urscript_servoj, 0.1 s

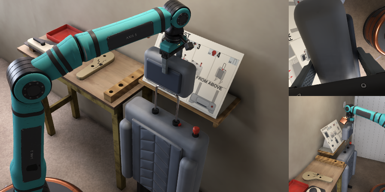R joints 4 6 78 0 96 -111, 706 -45 1105, 0 0 -100, -95 -30 0, 79. Camera 27 -893 1864, 42 64 -65, 84 -54 1
servoj([0.0687, 0.0987, 1.3623, -0.0031, 1.6802, -1.9412])
rq_move(73)

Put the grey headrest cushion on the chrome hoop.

servoj([0.0694, 0.0992, 1.3715, -0.0014, 1.6709, -1.9413])
rq_move(96)
